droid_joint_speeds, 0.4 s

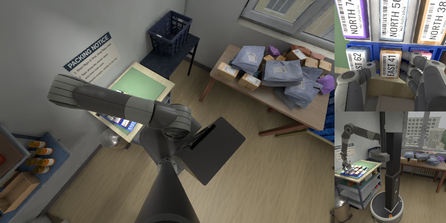R joints -41 65 -16 90 22 34 155, 563 278 52, 0 0 -100, -92 -39 0, 47, tips 0 -37 176, 30 34 178, 0 34 178, -30 34 178. Torso joints 918. Base. Camera -18 120 984, 27 -24 -93, -66 -75 0

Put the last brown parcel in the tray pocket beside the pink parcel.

[0.00, 0.00, 0.00, 0.00, 0.00, 0.00, 0.00, 0.64, 0.000, -0.021, 0.002, 0.000, 0.015, 0.002, 0.000, 0.017, 0.002, 0.000, 0.015, 0.001, 0.000, 0.000, 0.000, 0.000]
